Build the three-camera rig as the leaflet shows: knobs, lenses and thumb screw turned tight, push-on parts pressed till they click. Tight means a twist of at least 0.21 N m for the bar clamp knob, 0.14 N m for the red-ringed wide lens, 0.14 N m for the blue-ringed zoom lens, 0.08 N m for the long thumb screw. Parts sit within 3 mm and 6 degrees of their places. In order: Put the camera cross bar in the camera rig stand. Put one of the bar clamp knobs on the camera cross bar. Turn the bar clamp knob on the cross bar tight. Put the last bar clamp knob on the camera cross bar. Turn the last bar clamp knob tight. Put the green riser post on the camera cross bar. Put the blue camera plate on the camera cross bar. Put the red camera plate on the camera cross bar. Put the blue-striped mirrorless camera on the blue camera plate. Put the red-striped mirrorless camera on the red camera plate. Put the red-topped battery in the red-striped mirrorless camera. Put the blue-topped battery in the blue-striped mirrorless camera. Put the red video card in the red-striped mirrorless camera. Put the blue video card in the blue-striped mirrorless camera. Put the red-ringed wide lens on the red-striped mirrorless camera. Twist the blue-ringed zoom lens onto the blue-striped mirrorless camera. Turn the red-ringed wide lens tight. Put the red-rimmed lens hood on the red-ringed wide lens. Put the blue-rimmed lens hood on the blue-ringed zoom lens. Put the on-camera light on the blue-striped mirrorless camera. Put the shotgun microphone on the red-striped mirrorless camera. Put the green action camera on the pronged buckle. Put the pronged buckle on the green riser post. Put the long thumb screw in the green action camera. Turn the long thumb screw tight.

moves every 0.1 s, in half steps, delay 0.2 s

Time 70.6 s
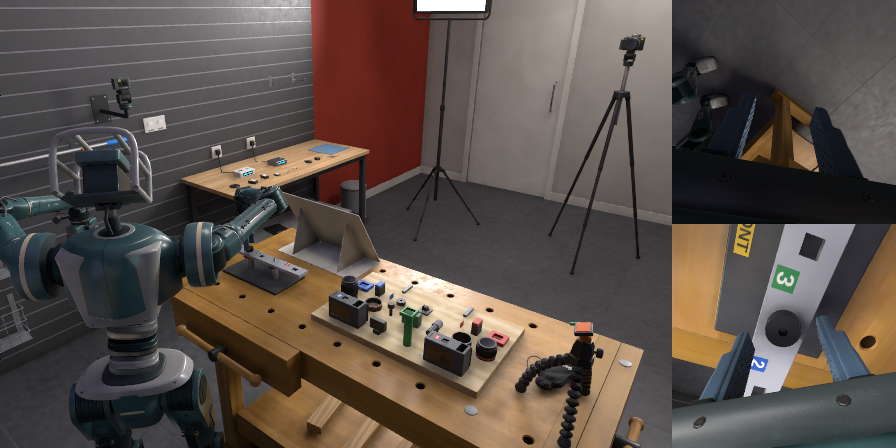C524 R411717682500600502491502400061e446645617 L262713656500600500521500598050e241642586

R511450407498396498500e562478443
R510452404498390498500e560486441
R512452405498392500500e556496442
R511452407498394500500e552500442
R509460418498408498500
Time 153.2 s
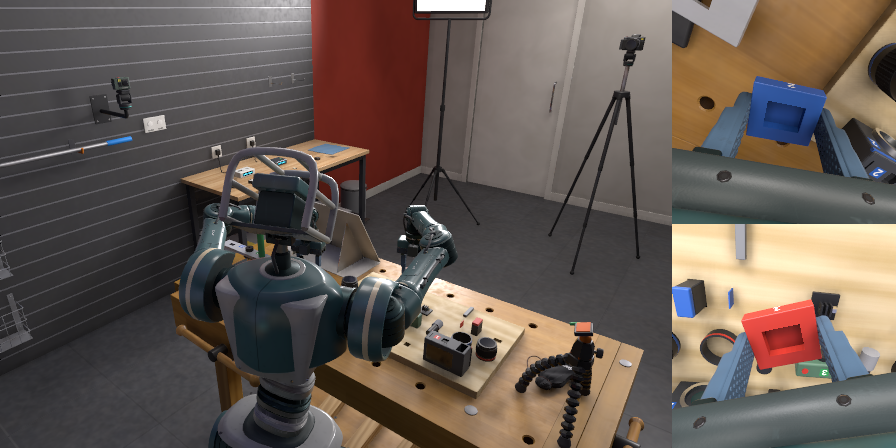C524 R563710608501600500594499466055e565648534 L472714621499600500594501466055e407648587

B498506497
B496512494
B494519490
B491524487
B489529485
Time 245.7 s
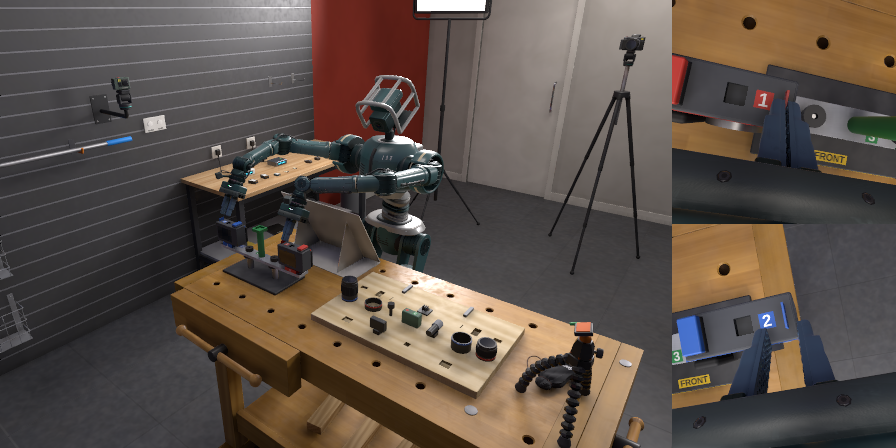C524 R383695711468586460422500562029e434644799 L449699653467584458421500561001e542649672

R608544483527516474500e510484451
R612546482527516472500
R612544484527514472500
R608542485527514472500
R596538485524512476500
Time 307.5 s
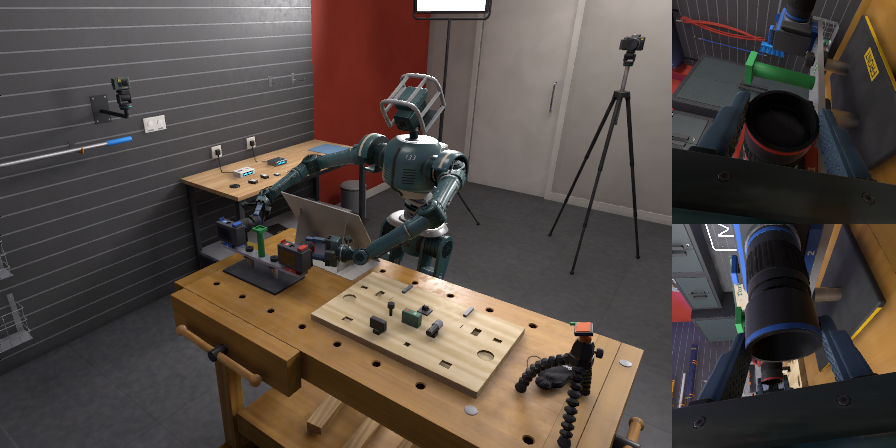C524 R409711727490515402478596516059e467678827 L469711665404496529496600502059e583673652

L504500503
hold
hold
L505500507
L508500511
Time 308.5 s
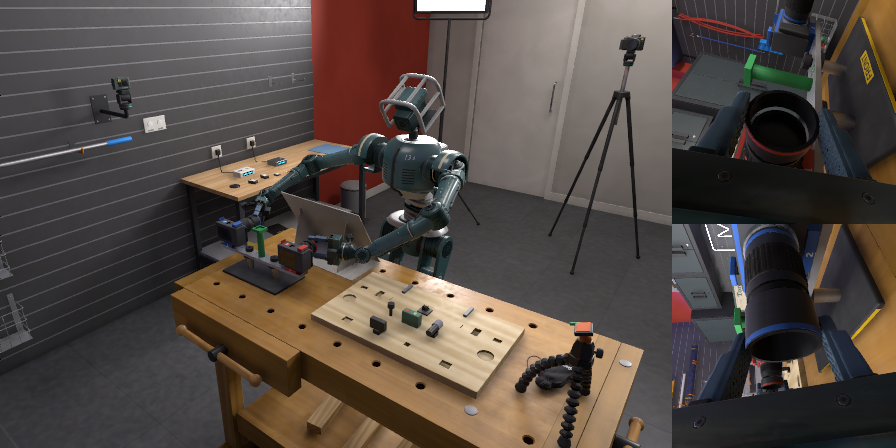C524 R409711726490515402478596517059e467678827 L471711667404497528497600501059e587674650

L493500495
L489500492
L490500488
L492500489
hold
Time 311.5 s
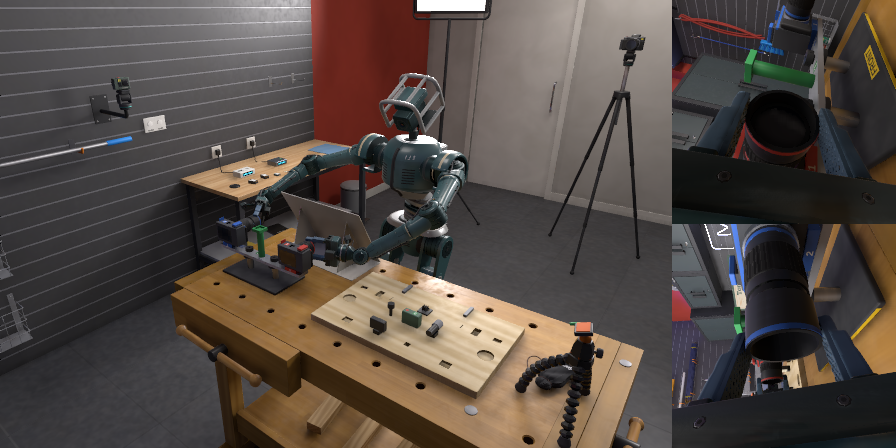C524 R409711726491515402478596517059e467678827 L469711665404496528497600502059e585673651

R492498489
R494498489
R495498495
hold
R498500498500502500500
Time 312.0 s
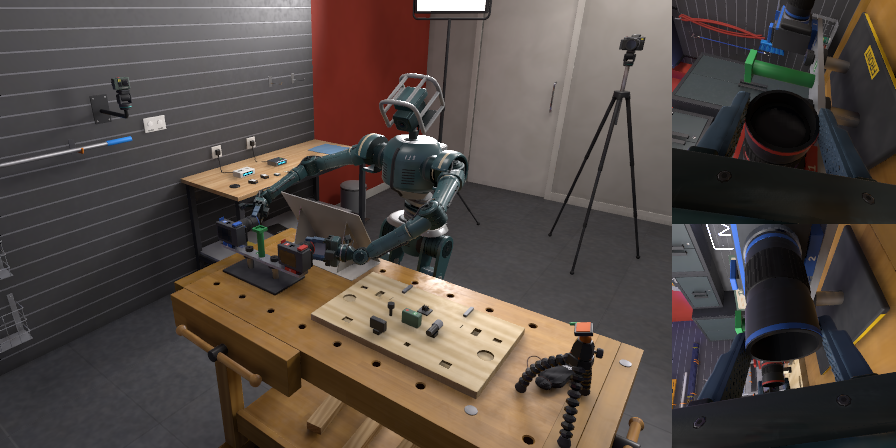C524 R407711724491514401479596516059e466678824 L469711665404496528497600502059e585673651

hold
hold
R496500489
R491500482
R491500478
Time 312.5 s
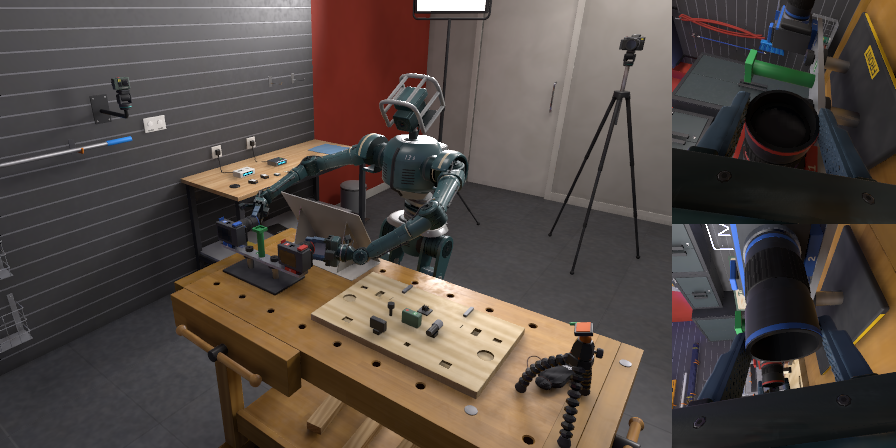C524 R407711724491514401479596516059e466678824 L469711665404496528497600502059e585673651

R491500478
hold
R493500483
R499500494
R505498505
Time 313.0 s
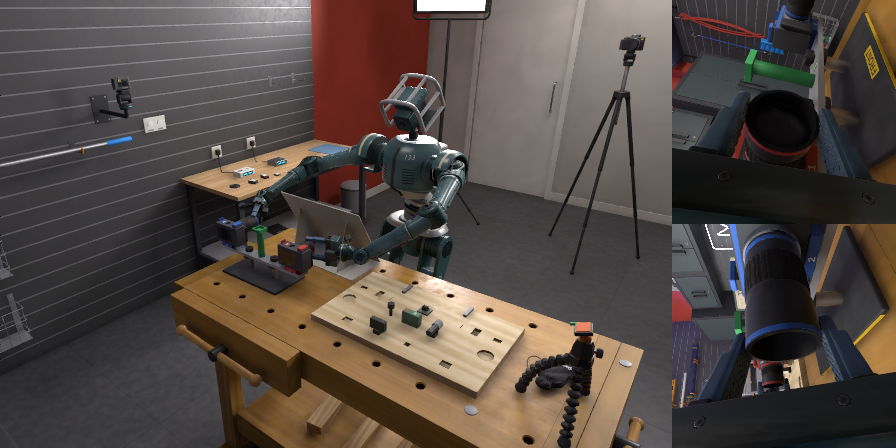C524 R407711724491515401479596516059e466679823 L469711665404496528497600502059e584674651

R505498507
R505498505
hold
hold
R505498505500500500515 L504500503500500500515
hold
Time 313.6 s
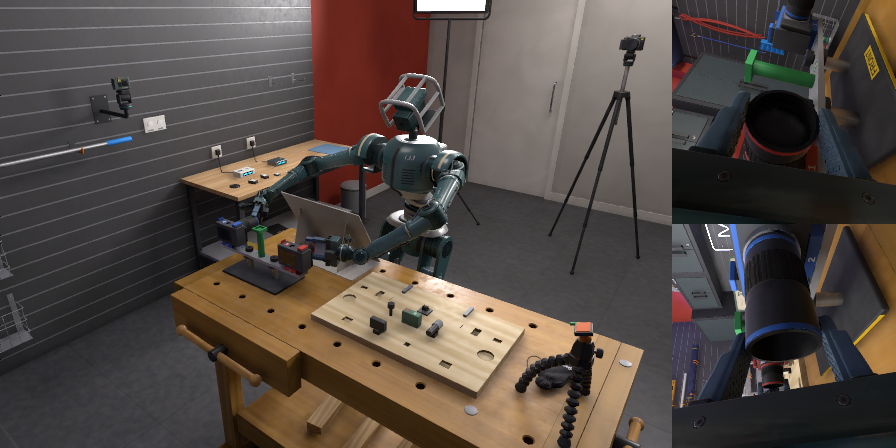C524 R407711724491514401479596516059e466678824 L469711665404496528497600502059e585673651

L504500503
hold
R499500508 L507502495
R502498523 L522500491
R505492543 L545500487
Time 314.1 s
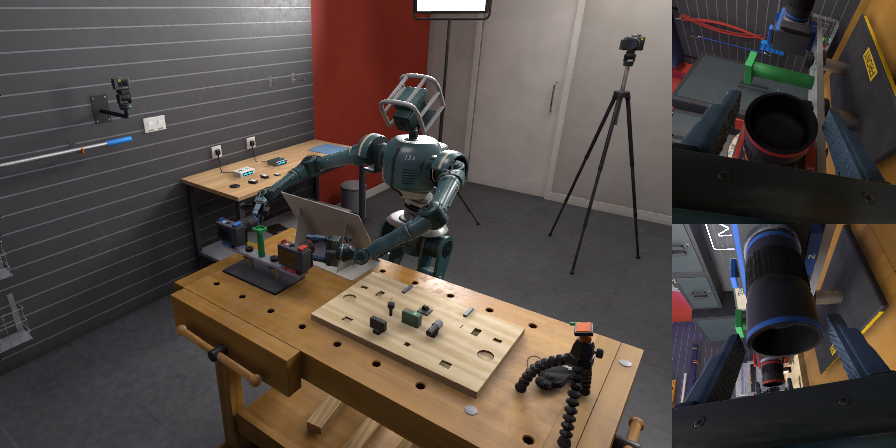C524 R408711725491514401479596516074e466678825 L469711666404496528497600502074e585674651

R510488562504500501500 L568502481500500498500e555482474
R511482557518502503496 L573504473507498495466
R510476524536506504500 L559502471520496489500
R509470495548510506500 L543504471529494484500
R507468483550510506500 L531504469532492479500
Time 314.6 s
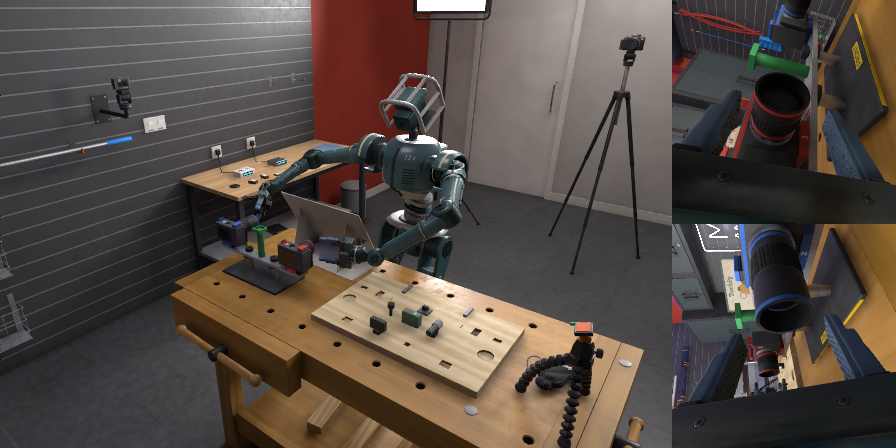C524 R410708737489523403478594524070e469673835 L483712661404498527499600505069e596671646

R505470481547510508500 L526504468532488477500
R504470478547510508500 L526504468534486475500
R504468474550510506500 L531506460533484473500
R507460471564512506500 L545508438530478464500
R505452468573516510500e480402401 L560510421527470458500
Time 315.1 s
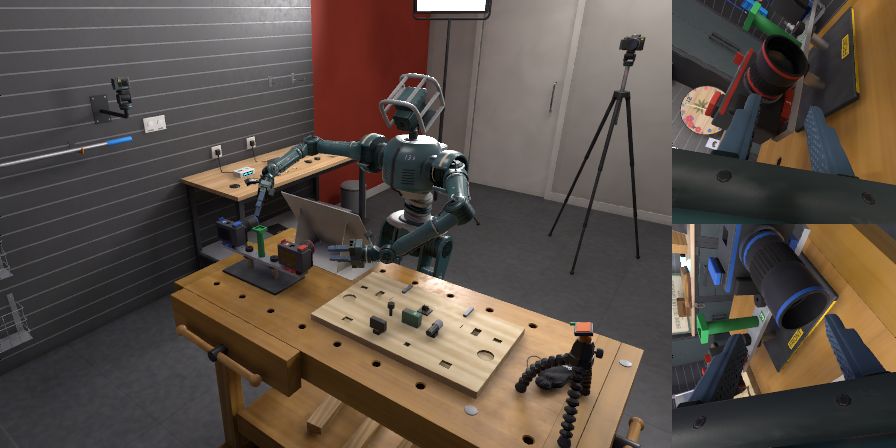C524 R411700732478559422476574563070e467656835 L492713653402510518516592535040e606666643

R503448472569518513500 L561512423514472462500
R504454478561516510500 L555512434501478468500
R505460481556514507500 L548510439497480469500e550498502
R505468485544510505500 L545508447499482471500
R506476487530506505500 L547508445498480473500
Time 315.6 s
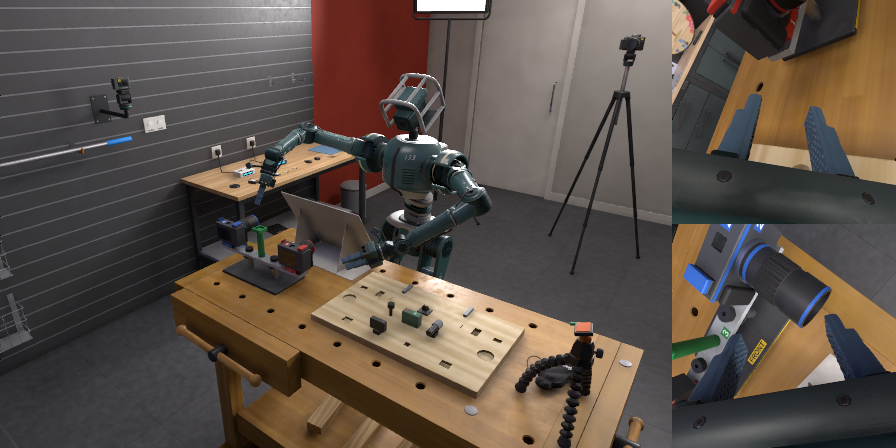C524 R413688725464590474483521596070e464632807 L507715634409541498533577554040e622657642

R503484492522504504500 L545506447498480475500e541530507
R501486494518502503500 L547506445502476474500e530514505
R501492494512502502500 L557508434515464470500
L565508425529446470500
L562506431540436478500
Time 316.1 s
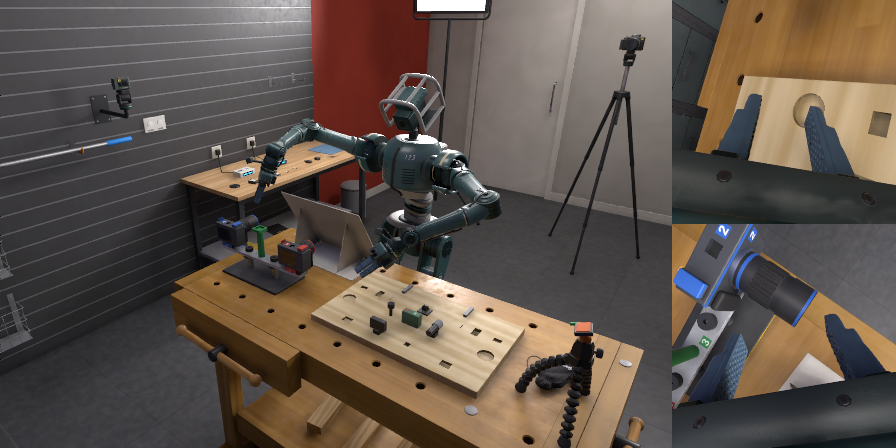C524 R414683723460591494487501599070e466628795 L519717621422560483539568562040e630661644

L554506444545432485500
L544504453546430491500
L539504458543428495500e488488496
L539504460543426497500
L539504462539426496500
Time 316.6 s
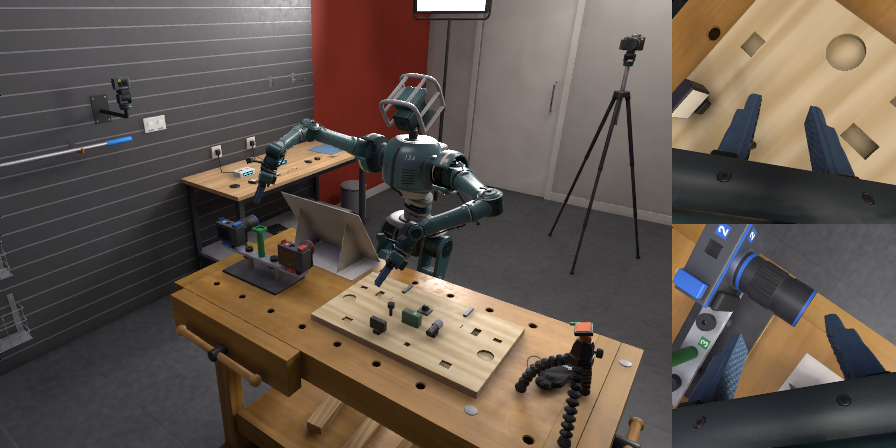C524 R414683723460591495487500599070e466627794 L534719606446579471500534594040e632659644

L538504466537426496500
L536502467533430497500
L527502474523444498500
L517500484514462498500
L510500491506480499500
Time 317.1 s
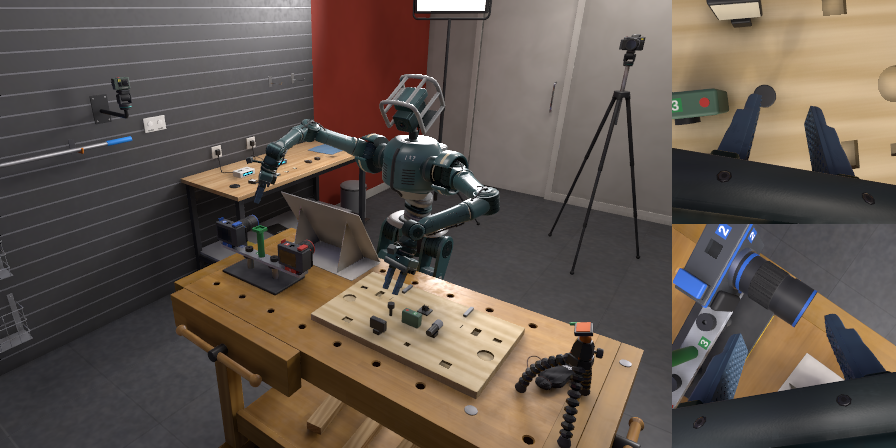C524 R414683723460591494487500599070e466628794 L544720596467590471440504580040e628657643

hold
L500500500500500500500
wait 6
B501501502
B502505509
R500500498 B505510519
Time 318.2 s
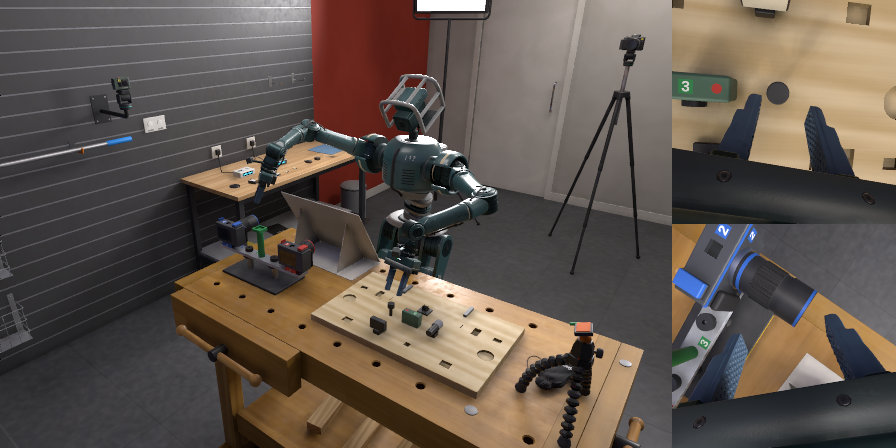C524 R414683723460591495487500599070e466628794 L545720595471591471431501572040e627657643

B507515531
B510521542
B512526551
B514530559
B515533565
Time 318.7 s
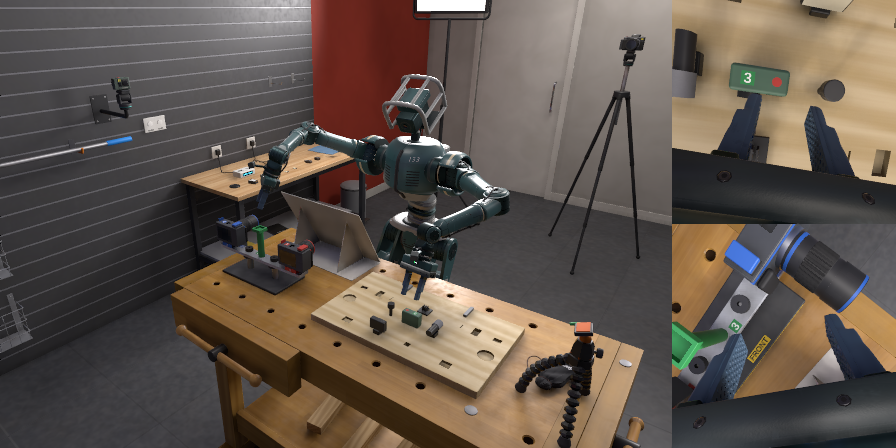C524 R420683702461591491479501598070e467628777 L562720586474591469425501566040e639657641

R500500500 B516536572
B516538574
B517539578
B517540578
B517538576
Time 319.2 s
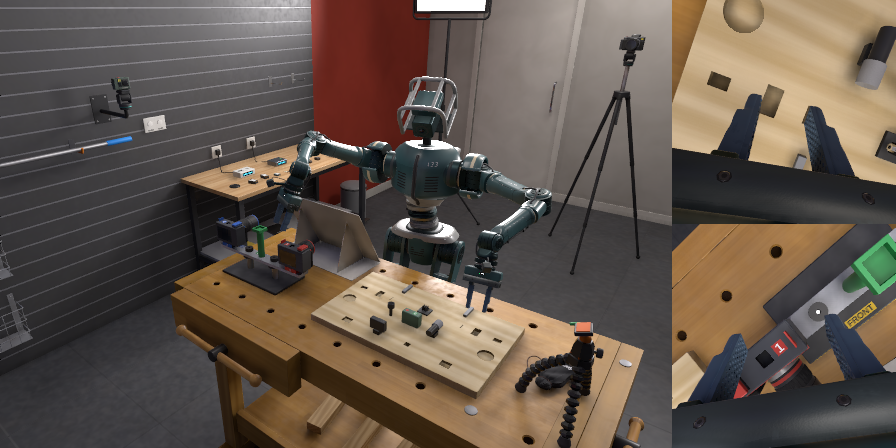C524 R448683647464591482456500590070e476628731 L614720568482591464411501546040e676657639

R498498502500500500500 B516538574
R502498500 B515534568
R500500502 B514532563
B513528557
B511524547
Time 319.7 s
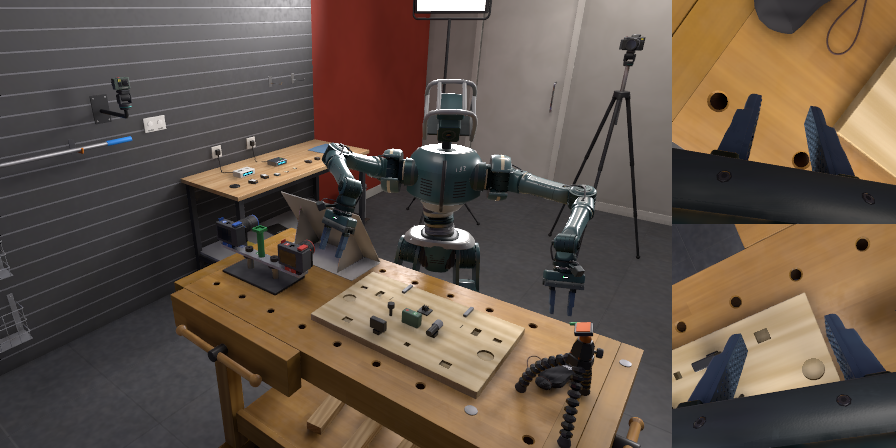C524 R496683594470592474434500575070e499628683 L676720563492591460402500521040e717657649

B509519537
B506513527
B504507516
hold
hold
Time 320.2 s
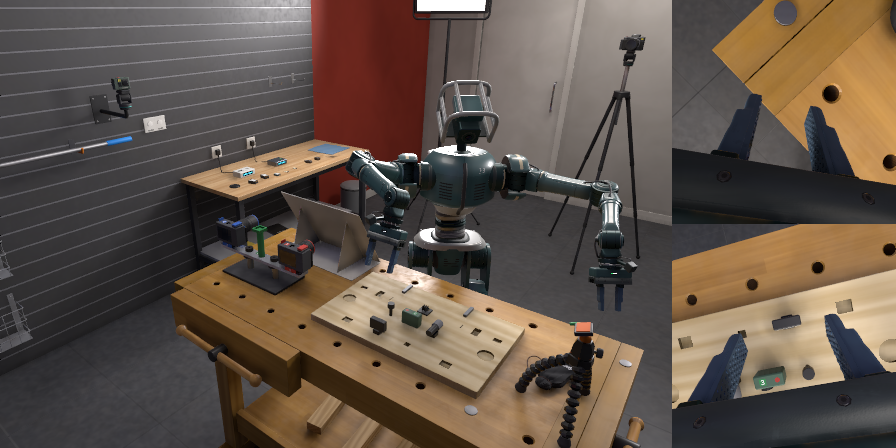C524 R530683570474591469423500563070e519628658 L713720568498591459400500505040e739657659

hold
hold
hold
hold
hold
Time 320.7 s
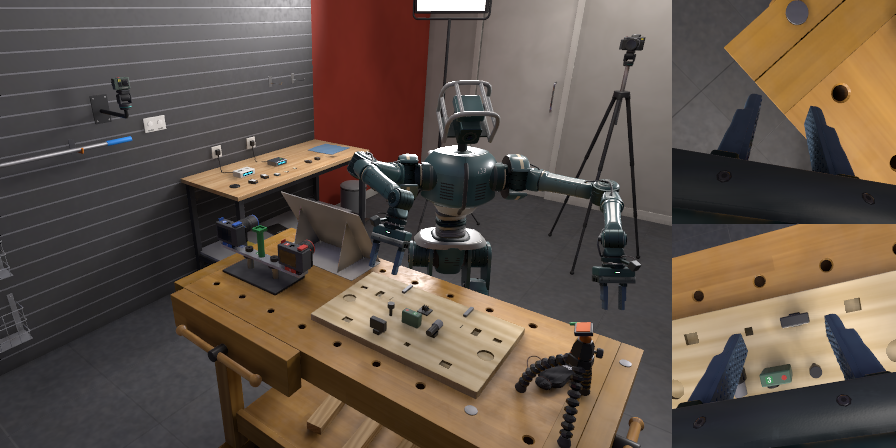C524 R531683569475591468422500562070e520628657 L715720569499591459400501504040e740657660

R500518502
R500542502
R498574502
R496598501
R497612506
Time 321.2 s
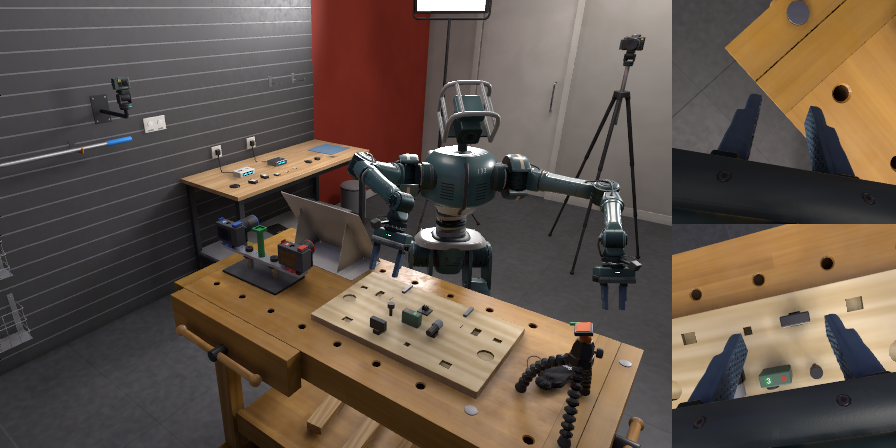C524 R531687569475592469422500562070e520629656 L715720569499591459400501504040e740657660

R497612506e490558488
R497604504500502500500
R499592504
R500562500
R500534500
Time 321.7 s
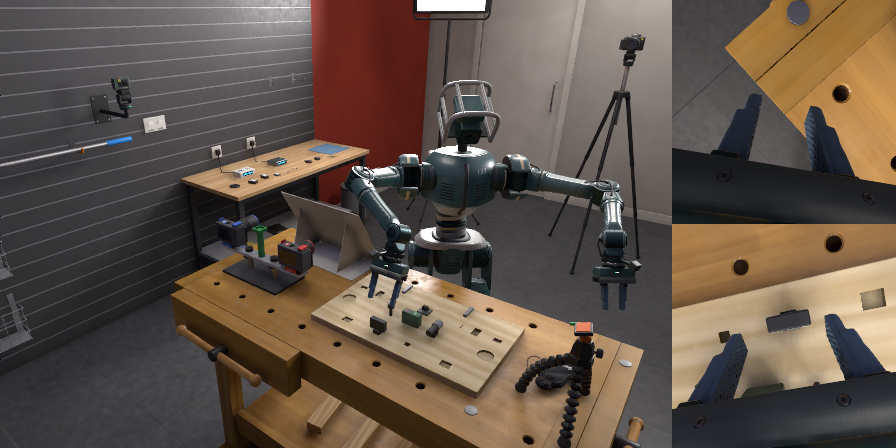C524 R531714570474592469422500563070e518642653 L715720569499591459400501504040e740657660

R500512500
hold
hold
hold
hold
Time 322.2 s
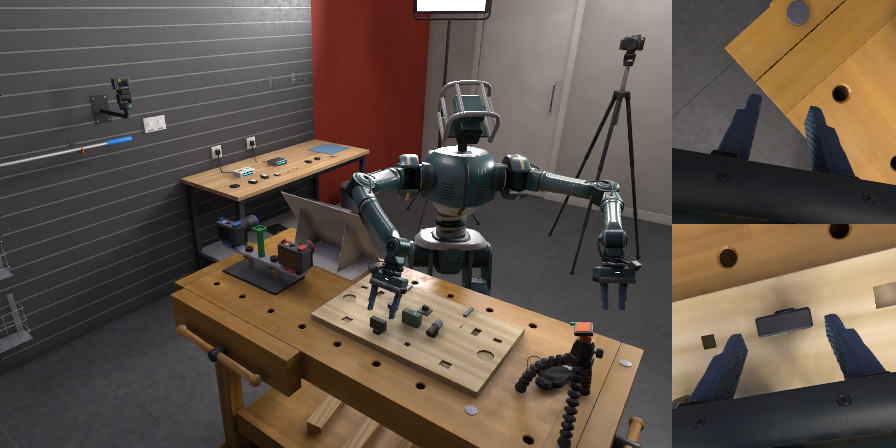C524 R531723570474591469422500563070e518646652 L715720569499591459400501504040e740657660

hold
R498500502
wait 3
R499510496
R495524491
R492536487
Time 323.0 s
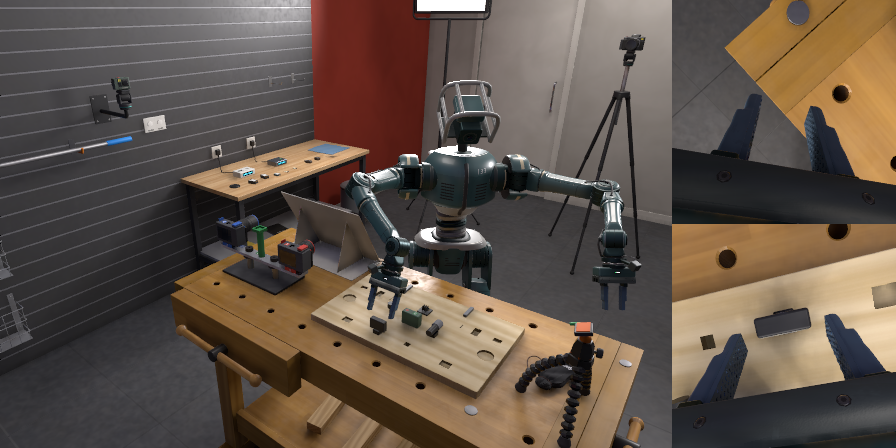C524 R530723570474591469422500563070e518646652 L715720569499591459400501504040e740657660

R490540486
R491528490
R497514495
hold
hold
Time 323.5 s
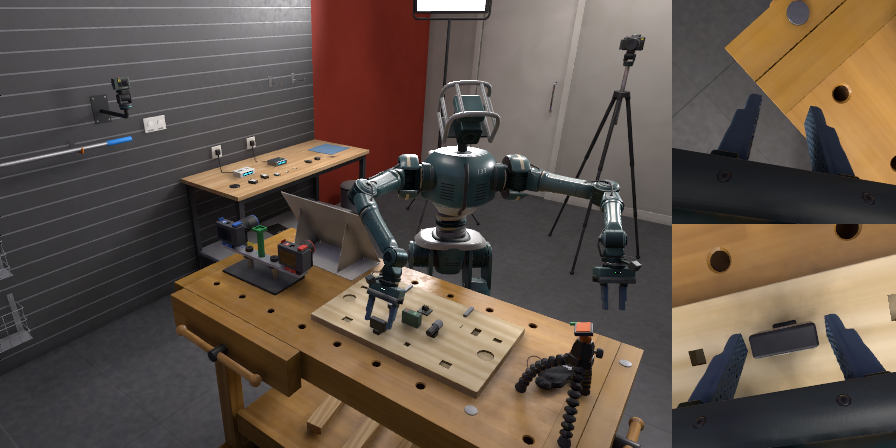C524 R528731568474592469422500563070e520651650 L715720569499591459400501504040e740657660

R500500500500500500460
R500500500500500500460
R500500500500500500460
R500500500500500500460
R500500500500500500490
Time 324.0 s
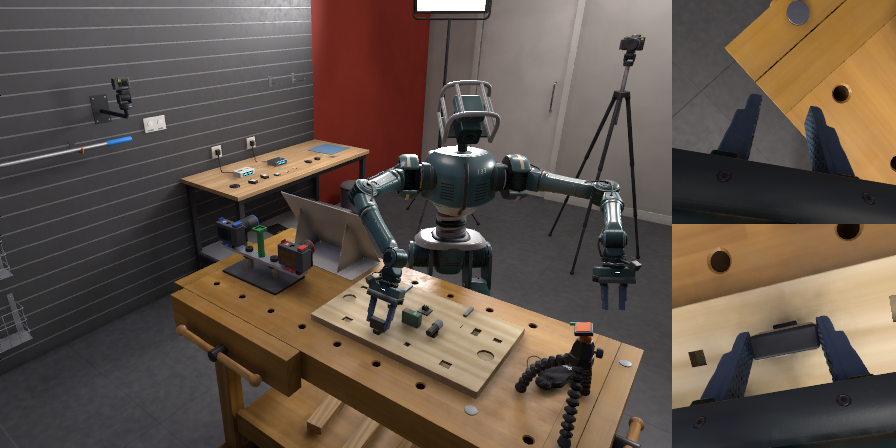C524 R528731567474592469422500563054e521651650 L715720569499591459400501504040e740657660

R500500500500500500490
R500500500500500500490
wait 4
R500486500
R500470500500498500500
R498444500500496500500
R498422498500490500500
R500404490500476500500
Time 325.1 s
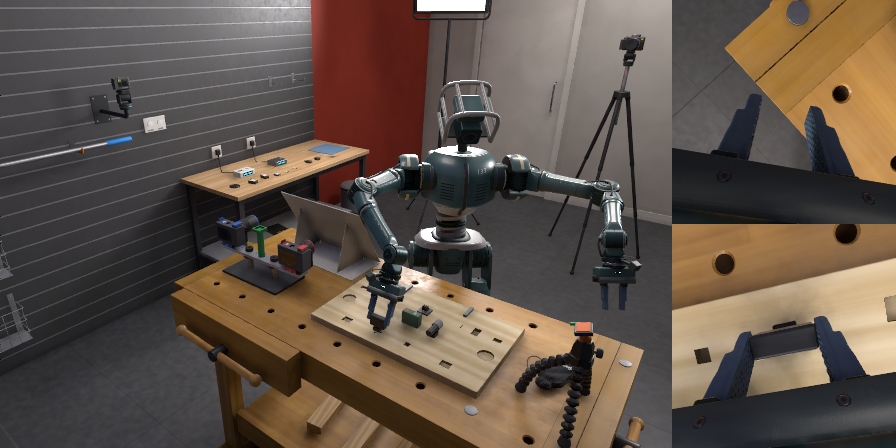C524 R528728568475592469422500562053e520650650 L715720569499591459400501504040e740657660

R499394484500464500500
R499388480500454500500e489458520
R499386480500450500500
R501386480500450500500
R501390482500452500500
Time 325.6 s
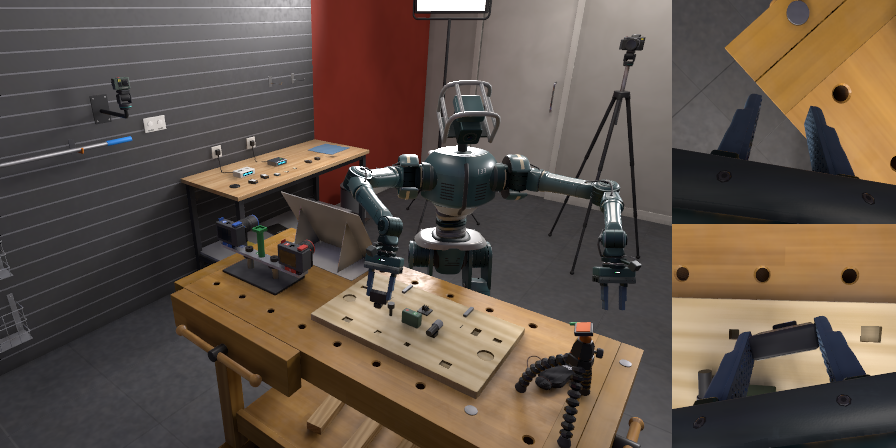C524 R528701564485591463407500538053e516641655 L715720569499591459400501504040e740657660

R501404484500456500500
R500424488500464500500
R501456492500478502500
R501482496
R500496498
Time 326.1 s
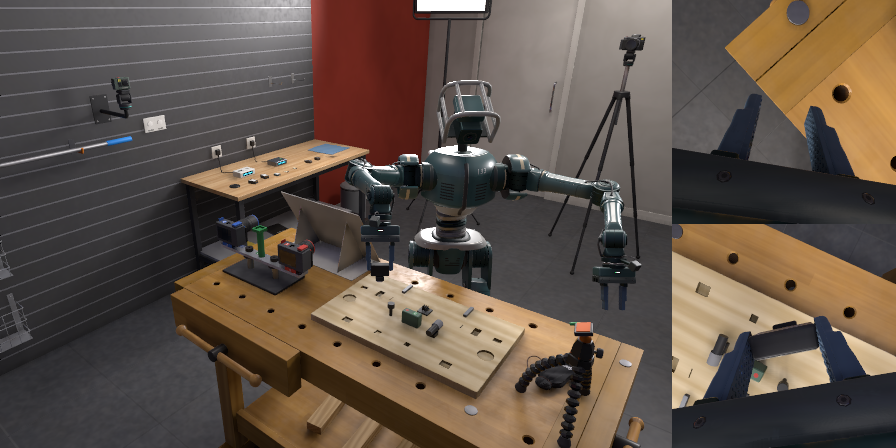C524 R528677560499592460400500501053e517635656 L715720569499591459400501504040e740657660

hold
hold
hold
B499499497
B498495488
B496490475
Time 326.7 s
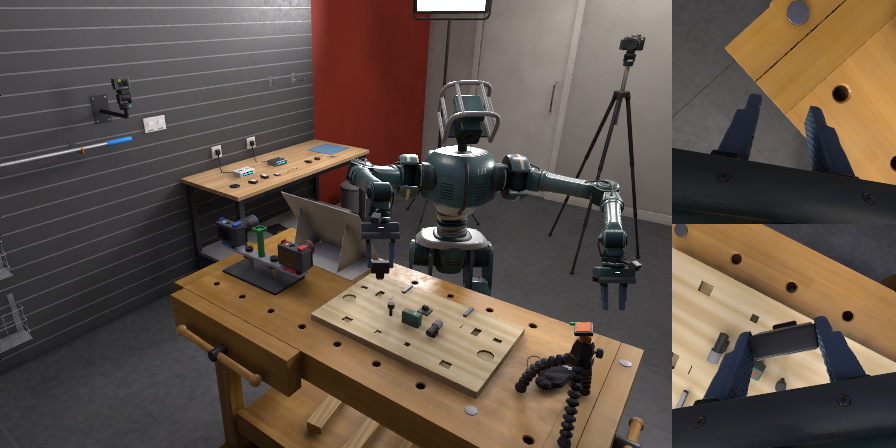C524 R528676560499592460400499500053e518634655 L715720569499591459400501504040e740657660

B494485461
B491481449
B489477439
B487474431
B486472425
